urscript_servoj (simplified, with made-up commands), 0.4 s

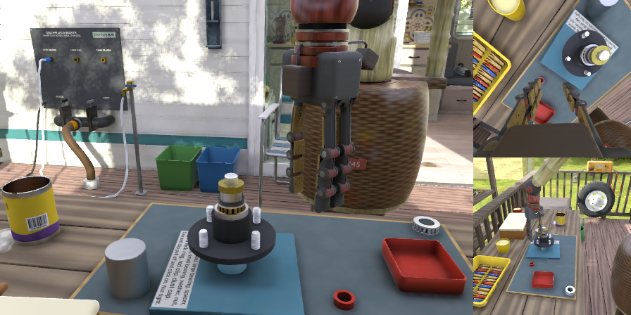R joints 6 26 27 84 1 42 34, 650 -62 187, 1 0 -100, -65 -76 -1, 51. Torso joints 265. Camera 1137 -26 400, -90 -27 -34, -28 96 -1
servoj([0.1050, 0.4583, 0.4726, 1.4587, 0.0098, 0.7410, 0.5940])
rq_move(157)
set_torso([0.265])

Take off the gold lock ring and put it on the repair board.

servoj([0.2464, 0.4193, 0.4408, 1.4560, 0.0051, 0.8191, 0.7463])
